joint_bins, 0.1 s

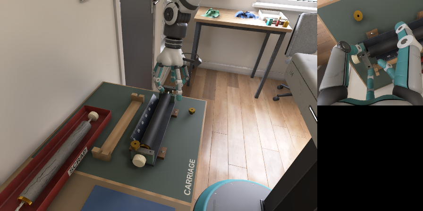R joints 19 35 112 18 38 -53, 519 -109 91, 0 21 -98, 95 31 6, 55, tips 0 -37 146, 89 -29 145, 17 24 144, -22 33 147, -90 -29 145. Torso joints 727. Base. Camera 398 515 495, 19 -77 -61, -96 -27 4

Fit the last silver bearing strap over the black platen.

128 129 128 128 127 128 64 128 128 128 128 128 128 128 128 128 128 128 128 128 128 128 128 128 128 128
